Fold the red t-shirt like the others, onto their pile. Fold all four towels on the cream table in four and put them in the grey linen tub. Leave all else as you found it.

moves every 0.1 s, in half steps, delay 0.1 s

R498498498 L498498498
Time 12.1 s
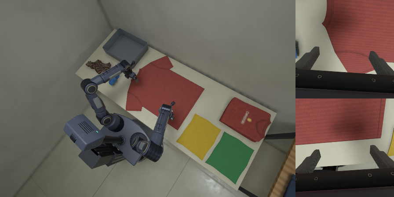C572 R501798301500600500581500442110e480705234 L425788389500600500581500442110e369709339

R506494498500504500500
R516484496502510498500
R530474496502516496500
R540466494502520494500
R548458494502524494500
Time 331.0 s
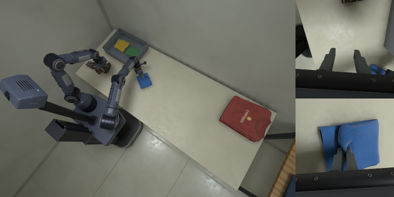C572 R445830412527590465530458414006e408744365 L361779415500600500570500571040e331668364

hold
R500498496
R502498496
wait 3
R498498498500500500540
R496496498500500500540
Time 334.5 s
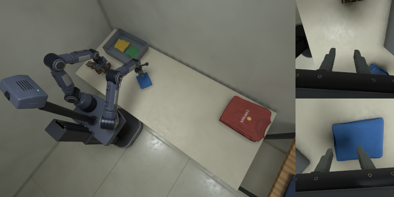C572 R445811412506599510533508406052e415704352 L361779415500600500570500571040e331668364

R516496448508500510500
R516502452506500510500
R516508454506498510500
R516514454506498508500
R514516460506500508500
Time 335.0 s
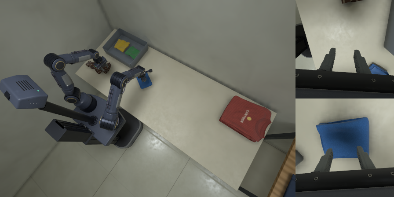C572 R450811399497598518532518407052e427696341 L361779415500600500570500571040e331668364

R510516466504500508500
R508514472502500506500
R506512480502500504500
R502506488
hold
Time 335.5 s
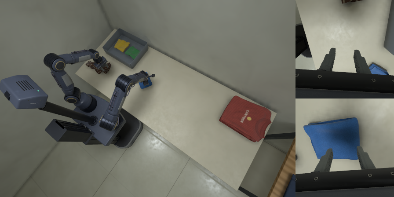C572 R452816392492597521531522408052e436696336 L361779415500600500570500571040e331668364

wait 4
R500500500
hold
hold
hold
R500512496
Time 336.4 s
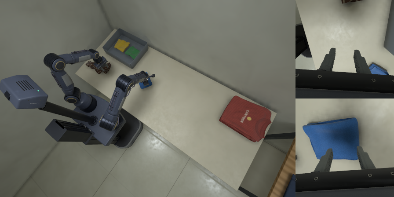C572 R452816392492597521531522408052e436697336 L361779415500600500570500571040e331668364

R500526494
R502538494502500498500
R500542494502502498500
R500544494
R500544498
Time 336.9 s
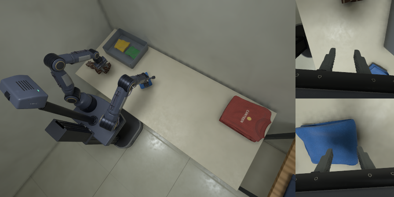C572 R453823391493597522531523408052e438701338 L361779415500600500570500571040e331668364

R500540500
R498532498
R498518498
hold
hold
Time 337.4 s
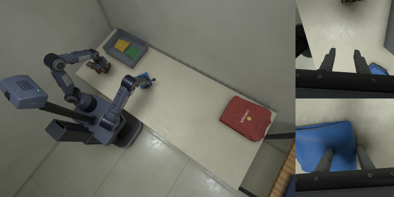C572 R453833391493597522531523408052e441708341 L361779415500600500570500571040e331668364

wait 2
R500502500
hold
R498502498
R498500498
R498502500
hold
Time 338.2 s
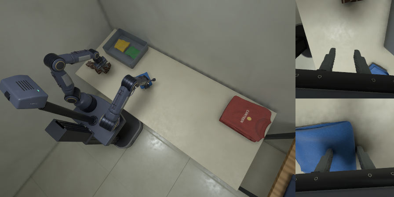C572 R453833391493597522531523408052e441709341 L361779415500600500570500571040e331668364

hold
hold
R498500502500500500490
R496500508500500500490
R496498510500500500490
R496500506
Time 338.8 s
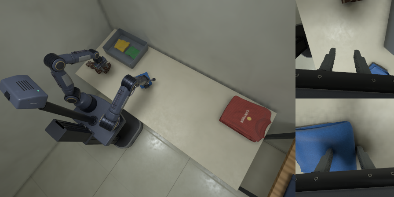C572 R452834392493597522531523408049e441709342 L361779415500600500570500571040e331668364

R498502500500500500492
hold
R500500498500500500503
hold
hold
hold
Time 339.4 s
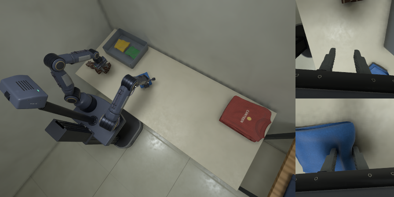C572 R452834393493597522531523408035e441710342 L361779415500600500570500571040e331668364

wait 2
R498500500500500500490
R496500506500500500490
R496500508500500500490
R496500506500500498490
R498502500498500498496
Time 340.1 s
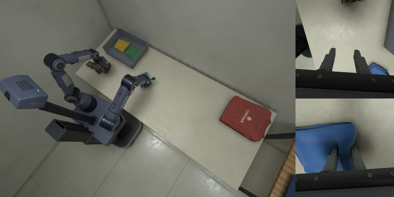C572 R452834394493597522531523408027e440710343 L361779415500600500570500571040e331668364

hold
R500502496
hold
hold
R500502496500500500493
R500504496
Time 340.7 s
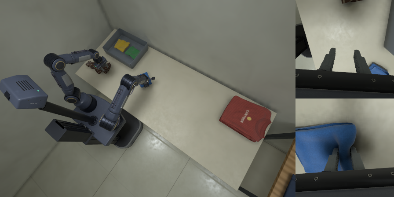C572 R451834395494597522531523408020e439710343 L361779415500600500570500571040e331668364

R500504496500500500493
R500504496
hold
R500506496
R500506496498500500493
R498504498498500500504
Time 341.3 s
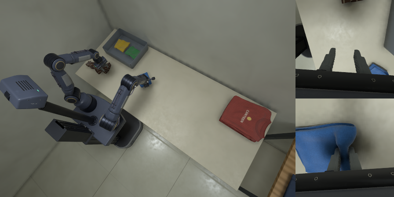C572 R451834395493597523531524408017e440710343 L361779415500600500570500571040e331668364

R498504498498500500504
R498504500
hold
R498504500
hold
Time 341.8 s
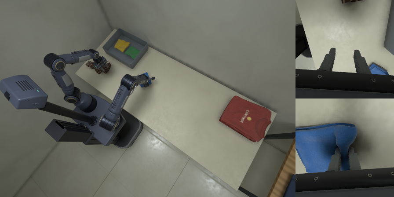C572 R451834395493597522531523408015e439710343 L361779415500600500570500571040e331668364

hold
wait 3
R496496502 L498498498498504500500
R494486508496500500500 L496498496498508500500
R494476514 L494498494496512500500
R492468518496502500500 L492498492494516502500
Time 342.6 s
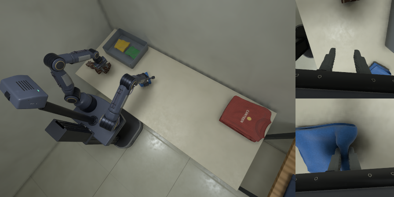C572 R451832397493598521531522408015e438710344 L360779414500600499573501569040e331668364

R492462520496502498500 L492498490494520502500
R490454524496502498500 L490500488494522502500
R490448526496504498500 L488500486492524502500
R490442526496508500500 L488498486492526504500
R488440526496512500500 L486498486492528504500
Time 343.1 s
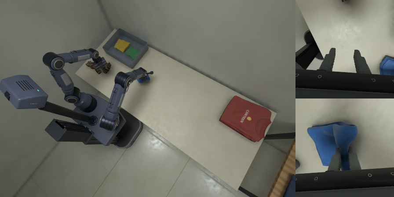C572 R449821403495598518529519406015e431705345 L358779412497600493585506553040e329668366

R488438526498514500500 L486498484492528502500
R488440526498516500500 L486498482490528502500
R490440524498516498500 L486498482490528504500
R492442522500516498500 L488498480490526502500
R496444520500518500500 L488500480492526500500
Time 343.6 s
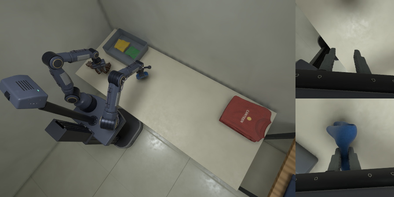C572 R446805410497599517516517403015e422698345 L355779408491599486595512528040e327668368

R496446520502520500500 L486500478490526498500
R498448520502522500500 L486500478490526498500
R498446520504524500500 L486500476490526498500
R500446520504524498500 L486500476490526498500
R500448518504524498500 L484502474490526498500
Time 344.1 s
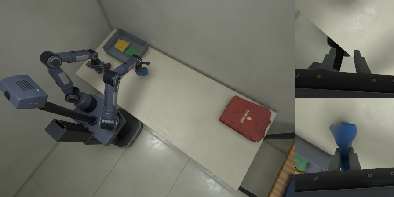C572 R445791416501598519497519402015e416694344 L351779403489597480599512504040e324668369

R502450518504526500500 L484502474490526496500
R504456518504524500500 L484502472488526496500
R504458518502524500500 L484502472488526498500
R504462516502524498500 L482504472490526498500
R504464516504524498500 L480504470490528498500
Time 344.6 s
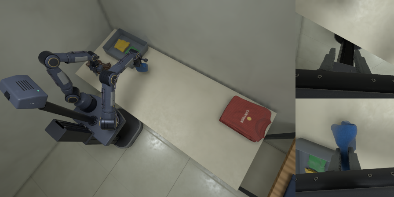C572 R446779422506598521474522406015e411691344 L347780396485595473597509478040e320668369

R506468514504524498500 L480504470490528498500
R508472516504524498500 L482504468490526498500
R510476514504522498504 L482504470490524498500
R508480514504520498500 L482504470490522498500
R506484512504518498500 L484504474492520498500
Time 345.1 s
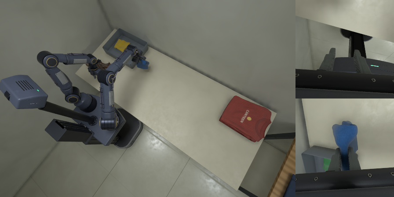C572 R448771426512597523455526414014e407692345 L342781389480593469589504455040e318668369

R506488510504516498500 L486504478494516498500
R506490506504512498500 L490502482496512498500
R504492504502510498504 L492502484496510498500
L496500490498506500500
hold
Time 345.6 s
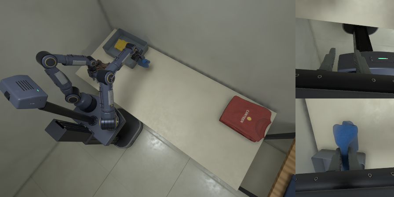C572 R449769429517596524446529421013e405694347 L339782384478592467583500444040e316668369

hold
L500498498500500500500
hold
hold
R502498496
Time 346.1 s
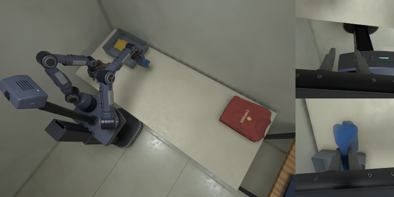C572 R450769429517596523446529421013e405694347 L339782384477591467582500443040e316668369

hold
hold
L498500498
hold
hold
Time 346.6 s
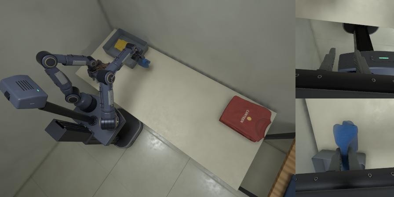C572 R450769429517596523446529421013e405694347 L338782384477591467582500443040e316668369

hold
hold
hold
hold
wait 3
B501502500
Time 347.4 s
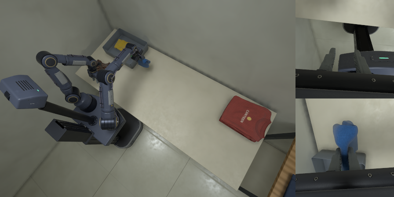C572 R450769429517596523446529421013e405694347 L338783384477591467582500443040e316668369

B505508500
B512517500
B519526500
R496500504 B524535500
B528542501
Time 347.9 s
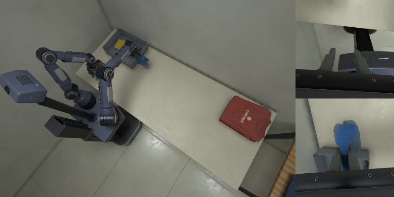C572 R447769438517596524446529421013e403694355 L335782394477591467582500443040e314668377

B533548501
B537553501
B538556500
B538555500
B538555500
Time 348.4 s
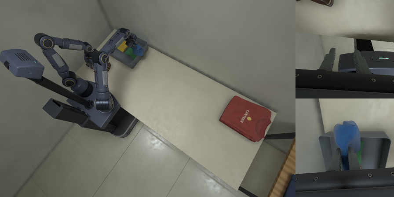C572 R434769469517596523446529421013e391694384 L323783424477591466583500444040e302668406

B536552501
B532546501
B528541500
B522533500
B517524500
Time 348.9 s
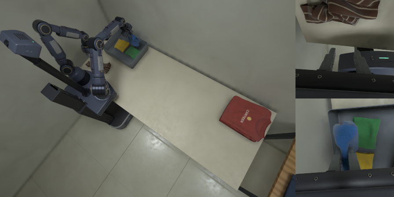C572 R423769498517596523446529421013e379694413 L312783453477591466583500444040e291668436

B510514501
hold
hold
hold
hold
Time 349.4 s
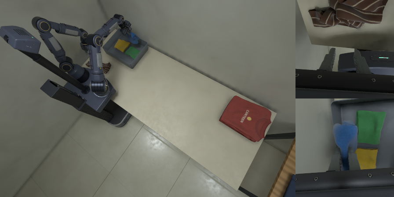C572 R421769503517596524446529421013e376693421 L309782458477591467583500444040e287668443

L500500502
hold
hold
hold
hold
